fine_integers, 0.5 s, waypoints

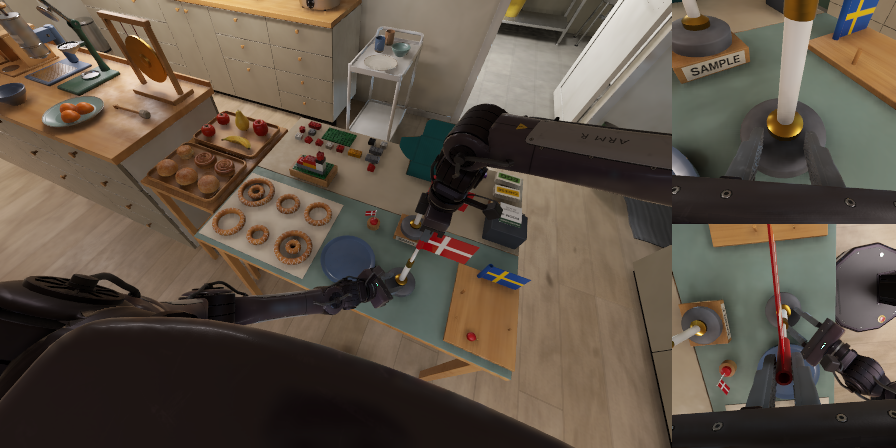R 504 -77 320, 0 0 -100, -99 10 0, 14. L 483 -55 41, 60 -60 -52, -71 -71 0, 40. Base. Camera 120 23 844, 54 18 -82, 32 -95 0
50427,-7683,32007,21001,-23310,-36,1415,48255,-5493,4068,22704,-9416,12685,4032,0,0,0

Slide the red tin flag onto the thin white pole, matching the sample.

50509,-7743,27063,21175,-23161,-44,31,47884,-5034,2641,23062,-9585,12250,4032,-16,-40,-1
